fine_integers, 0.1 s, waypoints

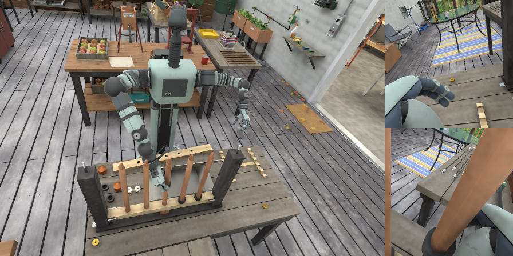R 618 -124 940, -6 43 -90, 100 -5 -9, 35, tips 13 16 104, 20 64 105, 6 63 105, -8 36 47. L 301 400 959, 21 -45 -87, -90 -43 0, 53, tips 13 -6 105, 20 -72 105, 5 -72 105, -8 -33 55. Base. Camera 1131 -265 1814, -67 29 -68, 26 95 15
61817,-12412,94042,-20100,-18813,-3659,3525,1267,1550,10428,1988,6358,10508,554,6313,10492,-819,3562,4727,30118,40041,95910,23644,-14981,6243,5350,1259,-628,10454,2025,-7238,10507,529,-7238,10521,-825,-3338,5545,0,0,0

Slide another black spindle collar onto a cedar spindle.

61772,-12457,85722,-20108,-18808,-3698,2088,1321,2919,10164,1909,5661,10404,538,5599,10286,-817,3565,4719,30126,40082,95883,23527,-15072,6326,5356,1262,-619,10454,2022,-7210,10504,525,-7256,10524,-827,-3375,5469,3,-20,-2
